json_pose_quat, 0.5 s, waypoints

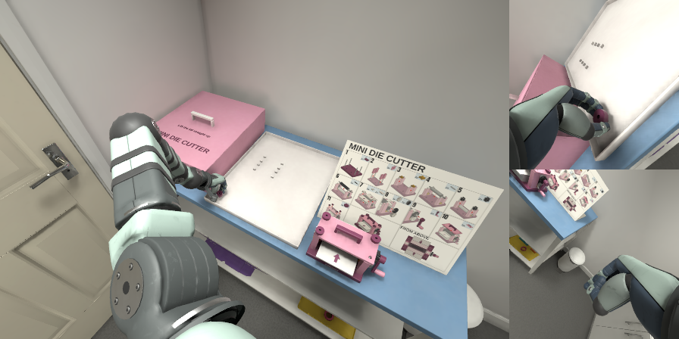R 392 -410 244, -1 0 -100, 94 35 -1, 0, tips 18 37 68, 15 38 104, 5 37 62, -9 34 56. L 323 614 32, 1 1 -100, -92 -38 -1, 19, tips 13 -21 105, 20 -53 105, 5 -52 106, -9 -35 49. Base. Head 54 46. Camera 100 68 756, 41 57 -72, 81 -58 0
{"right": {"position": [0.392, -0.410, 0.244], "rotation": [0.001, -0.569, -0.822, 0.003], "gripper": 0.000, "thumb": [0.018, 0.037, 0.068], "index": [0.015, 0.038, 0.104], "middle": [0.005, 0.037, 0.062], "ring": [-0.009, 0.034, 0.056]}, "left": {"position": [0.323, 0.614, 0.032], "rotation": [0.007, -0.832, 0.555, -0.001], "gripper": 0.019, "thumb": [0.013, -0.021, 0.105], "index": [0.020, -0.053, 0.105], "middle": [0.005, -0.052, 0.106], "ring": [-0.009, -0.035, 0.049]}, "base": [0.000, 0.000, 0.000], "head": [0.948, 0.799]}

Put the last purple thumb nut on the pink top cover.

{"right": {"position": [0.393, -0.411, 0.244], "rotation": [0.002, -0.569, -0.822, 0.003], "thumb": [0.019, 0.037, 0.067], "index": [0.014, 0.039, 0.104]}, "left": {"position": [0.321, 0.554, 0.109], "rotation": [0.006, -0.818, 0.576, 0.002], "gripper": 0.004, "thumb": [0.014, -0.031, 0.103], "index": [0.019, -0.048, 0.105], "middle": [0.005, -0.048, 0.104], "ring": [-0.009, -0.036, 0.047]}, "head": [0.947, 0.799]}
